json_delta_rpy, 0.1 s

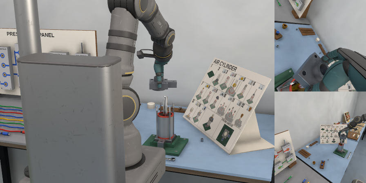R 498 20 1043, 0 0 -100, 95 31 0, 60, tips 12 3 105, 17 75 106, 3 76 105. Base. Camera -842 -407 1414, 90 34 -27, 35 -94 -2

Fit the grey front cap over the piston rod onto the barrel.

{"arm": {"position": {"x": 1.9, "y": -3.9, "z": -2.2}, "rotation": {"roll": 0.0, "pitch": 0.0, "yaw": -3.4}, "grip": 0.56}}
